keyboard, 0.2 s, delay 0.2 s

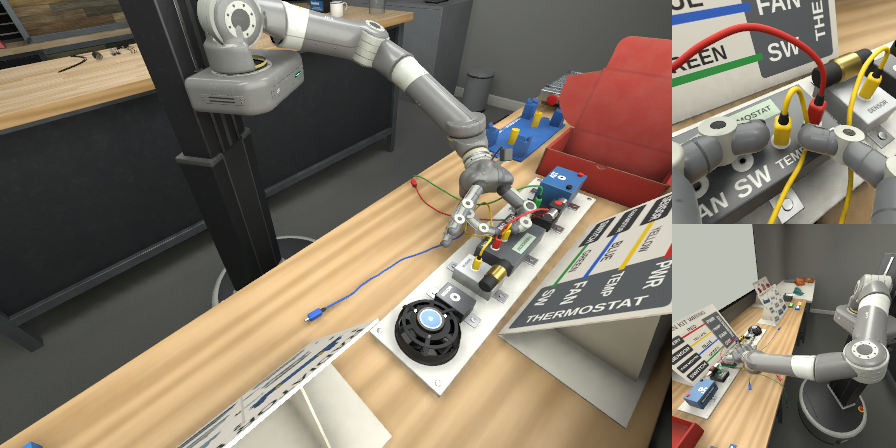R 332 473 477, 10 41 -91, -99 -2 -12, 21, tips 0 -23 158, 30 122 160, 0 21 160, -30 117 163. Base. Camera 1356, -4 67 74, 100 5 0

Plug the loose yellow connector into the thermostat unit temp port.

> r1 w1 z9 thumb 0 -3 0 middle 0 5 0
